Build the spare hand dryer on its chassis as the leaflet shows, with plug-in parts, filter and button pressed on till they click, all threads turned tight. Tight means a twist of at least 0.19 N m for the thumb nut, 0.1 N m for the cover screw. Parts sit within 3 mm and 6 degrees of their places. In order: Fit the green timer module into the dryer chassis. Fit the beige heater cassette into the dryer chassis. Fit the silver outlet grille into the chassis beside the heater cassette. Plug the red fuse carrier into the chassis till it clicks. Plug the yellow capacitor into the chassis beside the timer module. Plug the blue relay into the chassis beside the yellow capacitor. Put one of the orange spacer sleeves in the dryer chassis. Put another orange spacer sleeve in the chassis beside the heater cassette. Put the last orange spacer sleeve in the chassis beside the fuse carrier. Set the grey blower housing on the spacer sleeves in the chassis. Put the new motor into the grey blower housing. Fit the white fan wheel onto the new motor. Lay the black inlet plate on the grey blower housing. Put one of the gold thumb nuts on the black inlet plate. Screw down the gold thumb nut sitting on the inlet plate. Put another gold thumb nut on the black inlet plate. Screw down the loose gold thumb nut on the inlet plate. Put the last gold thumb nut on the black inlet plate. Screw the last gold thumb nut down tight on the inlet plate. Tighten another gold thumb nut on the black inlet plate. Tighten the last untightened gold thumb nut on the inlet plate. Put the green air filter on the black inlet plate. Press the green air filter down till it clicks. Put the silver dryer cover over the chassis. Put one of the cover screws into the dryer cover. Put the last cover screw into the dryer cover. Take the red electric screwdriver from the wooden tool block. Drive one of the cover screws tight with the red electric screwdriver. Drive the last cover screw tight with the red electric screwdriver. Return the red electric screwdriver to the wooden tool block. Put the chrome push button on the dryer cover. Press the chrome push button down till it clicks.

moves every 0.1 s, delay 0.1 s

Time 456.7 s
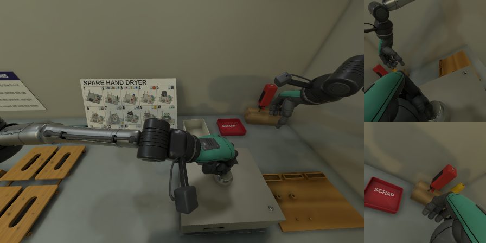C541 R589571340501600501527499596058t514510625i521583626m504584626r488584622l473586609e630532245 L531581293534594501411533469000t521456580i518453624m506457574r490460567l478461560e407544286

L500521501
L500521501
hold
L501516501i500501500
L501509501
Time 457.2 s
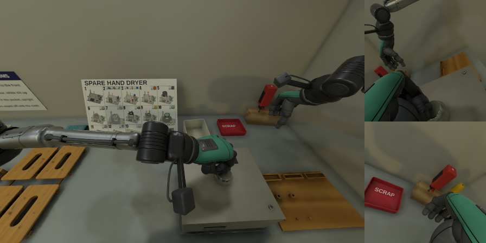C541 R589571340501600501527499596058t514510625i521583626m504584626r488584622l473586609e630532245 L531582294536593503412535469000t521456580i517452624m506457574r490460567l478461560e407545286

L501499501i500502499
L501489500i499500500
L501484500
L500485499i500499500
L499491499
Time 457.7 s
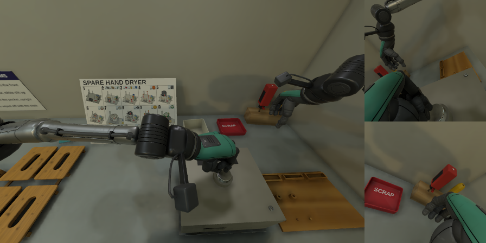C541 R589571340501600501527499596058t514510625i521583626m504584626r488584622l473586609e630532244 L530578293534594501411532468000t521456580i517452625m506457574r490460567l478461560e407542286

hold
hold
hold
L490499506500500501500
L477499513500500502500
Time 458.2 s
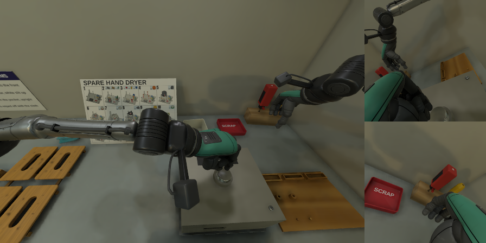C541 R589572340501600501527499596058t514510625i521583626m504584626r488584621l473586609e630532245 L529576294533594501411532468000t521456580i517452624m506457574r490460567l478461560e406540286

L462499521500500503500
L451499525500500504500e465488470
L446498525500499505500
L445498523500499505500
L445498520499500505500
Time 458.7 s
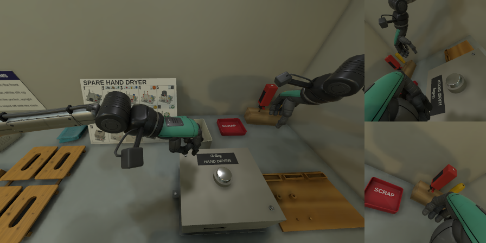C541 R589571340501600501527499596058t514510625i521583626m504584626r488584622l473586609e630532245 L506575304527596501409526467000t521456580i517452624m506457574r490460567l478461560e392536273

L444499518499500506500
L443498515500500506500
L443498512500500505500
L443499509499500505500
L443499506499500506500
